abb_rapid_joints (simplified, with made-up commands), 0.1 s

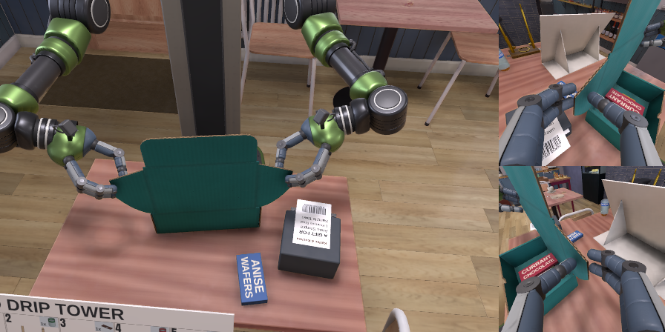R joints 18 16 69 68 -110 4, 605 -169 184, 56 71 -43, 79 -61 0, 16, tips 0 -16 144, 12 16 146, -12 17 146. L joints 18 16 70 68 -109 5, 605 163 185, 56 -71 -42, -79 -62 0, 16, tips 0 17 144, 12 -16 146, -12 -16 146. Torso joints 735. Base. Camera 1074 34 742, -66 8 -74, 9 100 2
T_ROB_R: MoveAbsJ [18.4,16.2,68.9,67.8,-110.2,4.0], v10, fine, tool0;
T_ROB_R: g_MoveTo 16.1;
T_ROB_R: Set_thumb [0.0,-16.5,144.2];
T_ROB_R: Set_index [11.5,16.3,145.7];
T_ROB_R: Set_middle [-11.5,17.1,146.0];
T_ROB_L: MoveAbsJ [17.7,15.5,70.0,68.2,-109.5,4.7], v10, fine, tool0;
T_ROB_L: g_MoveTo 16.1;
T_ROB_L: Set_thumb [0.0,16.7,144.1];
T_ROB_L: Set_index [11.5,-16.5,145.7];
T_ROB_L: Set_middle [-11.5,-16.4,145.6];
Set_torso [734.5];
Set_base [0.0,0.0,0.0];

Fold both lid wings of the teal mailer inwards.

T_ROB_R: MoveAbsJ [18.2,16.2,68.9,67.9,-110.0,4.0], v20, fine, tool0;
T_ROB_R: g_MoveTo 7.8;
T_ROB_R: Set_thumb [0.0,-13.1,143.4];
T_ROB_R: Set_index [11.5,13.2,145.6];
T_ROB_R: Set_middle [-11.5,13.6,145.7];
T_ROB_L: MoveAbsJ [17.6,15.5,69.9,68.2,-109.3,4.7], v20, fine, tool0;
T_ROB_L: g_MoveTo 6.5;
T_ROB_L: Set_thumb [0.0,12.9,143.7];
T_ROB_L: Set_index [11.5,-12.8,145.5];
T_ROB_L: Set_middle [-11.5,-12.9,145.5];
Set_base [0.1,-0.1,0.0];
